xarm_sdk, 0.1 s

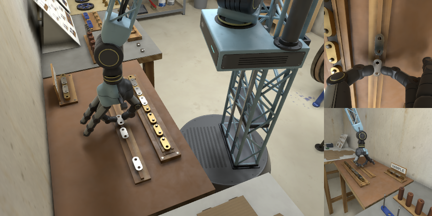R 521 297 29, 2 0 -100, 95 32 2, 15, tips 0 -22 158, 30 119 162, 0 16 160, -30 119 162. Camera 404 949 672, -4 -74 -67, -100 6 -1
arm.set_servo_cartesian([520.7, 297.4, 29.2, 179.1, 0.3, 108.6])
arm.set_gripper_position(81)
arm.move_thumb(0.0, -21.6, 157.9)
arm.move_index(30.3, 118.9, 161.8)
arm.move_middle(0.0, 16.3, 160.0)
arm.move_ring(-30.3, 119.0, 161.9)

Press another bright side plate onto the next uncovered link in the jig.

arm.set_servo_cartesian([497.3, 291.1, 46.0, 179.2, 0.3, 108.6])
arm.set_gripper_position(0)
arm.move_thumb(0.0, -19.8, 157.1)
arm.move_index(30.3, 111.9, 166.8)
arm.move_middle(0.0, 13.7, 159.3)
arm.move_ring(-30.3, 114.0, 164.9)
